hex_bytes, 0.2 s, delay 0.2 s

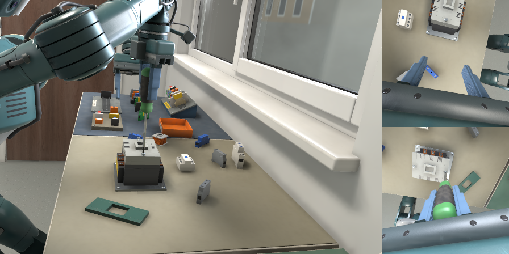R -78 164 756, 0 100 0, 61 0 -79, 29. L -149 227 983, 11 89 -45, -97 -1 -24, 68. Base. Camera 402, 4 29 96, 99 -12 0

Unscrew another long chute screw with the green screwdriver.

7FA7F9801803805D6EFFF800800800800800800615800800800
